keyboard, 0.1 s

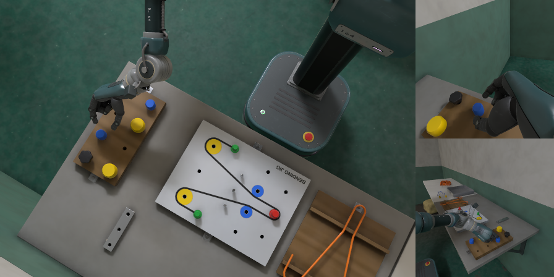R -285 1096 248, -24 69 -68, -94 0 33, 23, tips 15 20 124, 15 74 126, 6 44 74, -10 40 66, -22 39 60. Base. Camera 1184, 0 98 18, 100 0 0

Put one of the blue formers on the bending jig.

> a2 w2 x1
